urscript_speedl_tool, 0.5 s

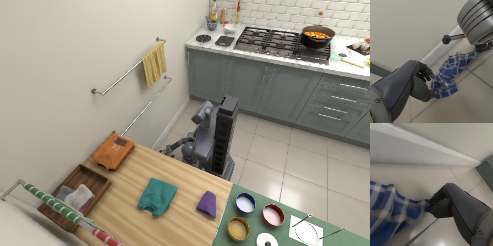R -300 1883 1219, -1 100 0, -21 0 98, 0, tips 15 40 125, 21 51 126, 4 49 125, -13 47 122, -28 49 109. L -345 1737 964, -11 99 8, 80 14 -59, 30, tips 15 -25 124, 21 -69 125, 4 -69 125, -13 -70 122, -28 -72 109. Base. Camera 1899, -4 75 66, 100 6 0

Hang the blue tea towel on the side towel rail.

speedl(in_tool([-0.004, -0.001, -0.034, 0.00, 0.00, 0.00]), a=5) # right
rq_move(255) # right
set_thumb([0.000, 0.000, 0.000]) # right
set_index([0.000, 0.000, 0.000]) # right
set_middle([0.000, 0.000, 0.000]) # right
set_ring([0.000, 0.000, 0.000]) # right
set_little([0.000, 0.000, 0.000]) # right
speedl(in_tool([0.000, 0.000, 0.000, 0.00, 0.00, 0.00]), a=5) # left
rq_move(175) # left
set_thumb([0.000, 0.000, 0.000]) # left
set_index([0.000, 0.000, 0.000]) # left
set_middle([0.000, 0.000, 0.000]) # left
set_ring([0.000, 0.000, 0.000]) # left
set_little([0.000, 0.000, 0.000]) # left
set_base([0.000, 0.000, 0.000])
